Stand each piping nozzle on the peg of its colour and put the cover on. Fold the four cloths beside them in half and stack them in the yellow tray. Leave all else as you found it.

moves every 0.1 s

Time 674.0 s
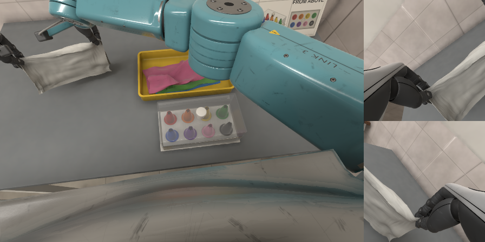C566 R429591360495599513460486591000t513538625i523547625m503549626e509543303 L380592337494599513540514409000t519450622i522434629m504453626e363540241 E491566

hold
hold
hold
hold
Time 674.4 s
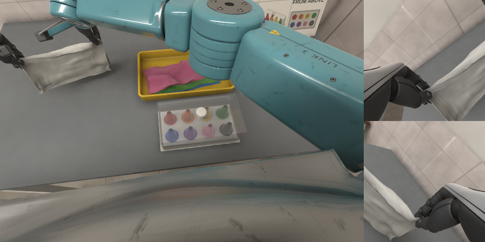C566 R429591360494599513460486591000t513538625i523547625m503549626e509543303 L380592337494599513540514409000t519450622i522434629m504453626e363541241 E491566

hold
hold
R502500496 L502500496499500500500
R504500492 L504500492499500499500
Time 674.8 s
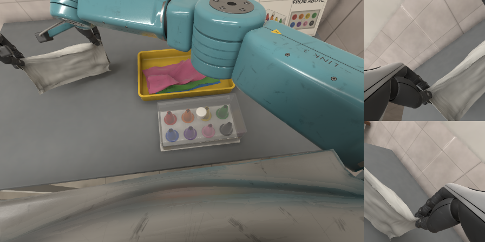C566 R430591359495599513460486591000t513538625i523547625m503549626e510543303 L381592336494599512540514409000t519450622i522434629m504453626e363540241 E491566

R506500487 L505500488498500499500
R507500484499500500500 L506500484497500499500
R507500482 L507500483497500499500
R507500482499500499500 L507500483497500499500
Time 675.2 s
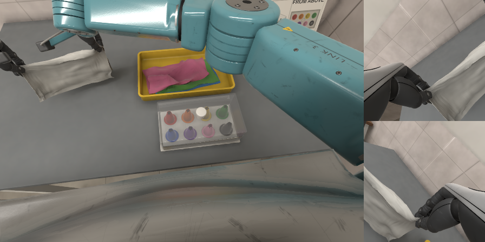C566 R432591352494599513460486591000t513538625i523547625m503549626e516545307 L384592329495599509540510409000t519450622i522434629m504453626e362539238 E491566

R507500482 L507500483497500499500
R508500483498500499500 L507500483497500498500
R508500483e510500505 L507500483497500498500
R507500483e509498505 L507500483497500499500
